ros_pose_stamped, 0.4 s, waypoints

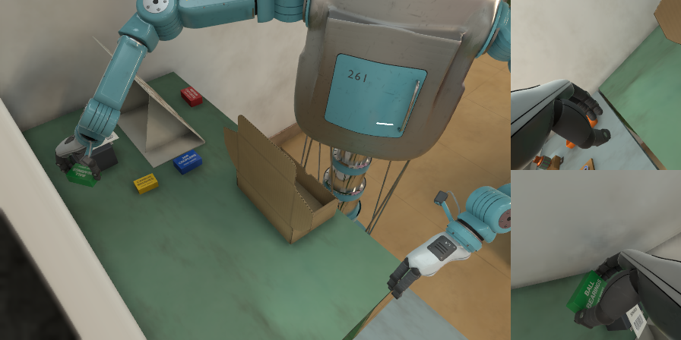R 448 -648 133, 0 0 -100, 9 -100 0, 65, tips 15 7 124, 21 86 125, 4 87 125. L 482 155 153, 21 -16 -96, -77 59 -26, 28, tips 15 -26 124, 21 -68 125, 4 -69 125. Base. Camera 895 -23 849, -64 -22 -74, -34 94 2
right_pose: {position: {x: 0.4484, y: -0.6476, z: 0.1329}, orientation: {x: 0.999, y: 0.044, z: 0.000, w: 0.000}}
right_gripper: {position: 0.0650}
right_thumb: {thumb_x: 0.0153, thumb_y: 0.0066, thumb_z: 0.1245}
right_index: {index_x: 0.0208, index_y: 0.0864, index_z: 0.1254}
right_middle: {middle_x: 0.0036, middle_y: 0.0867, middle_z: 0.1250}
left_pose: {position: {x: 0.4824, y: 0.1547, z: 0.1526}, orientation: {x: -0.439, y: 0.889, z: -0.118, w: 0.061}}
left_gripper: {position: 0.0278}
left_thumb: {thumb_x: 0.0146, thumb_y: -0.0257, thumb_z: 0.1242}
left_index: {index_x: 0.0215, index_y: -0.0683, index_z: 0.1253}
left_middle: {middle_x: 0.0042, middle_y: -0.0687, middle_z: 0.1253}
base: {forward: 0.0000, left: 0.0000, turn_left: 0.000}

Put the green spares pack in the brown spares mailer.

right_pose: {position: {x: 0.4092, y: -0.5596, z: 0.1797}, orientation: {x: 0.966, y: 0.257, z: 0.014, w: -0.027}}
right_gripper: {position: 0.0500}
right_thumb: {thumb_x: 0.0160, thumb_y: 0.0228, thumb_z: 0.1234}
right_index: {index_x: 0.0212, index_y: 0.0761, index_z: 0.1246}
right_middle: {middle_x: 0.0038, middle_y: 0.0805, middle_z: 0.1242}
left_pose: {position: {x: 0.4824, y: 0.1549, z: 0.1528}, orientation: {x: -0.439, y: 0.889, z: -0.118, w: 0.061}}
left_gripper: {position: 0.0282}
left_thumb: {thumb_x: 0.0147, thumb_y: -0.0256, thumb_z: 0.1243}
left_index: {index_x: 0.0215, index_y: -0.0682, index_z: 0.1253}
left_middle: {middle_x: 0.0041, middle_y: -0.0695, middle_z: 0.1248}
base: {forward: -0.0001, left: 0.0001, turn_left: 0.000}
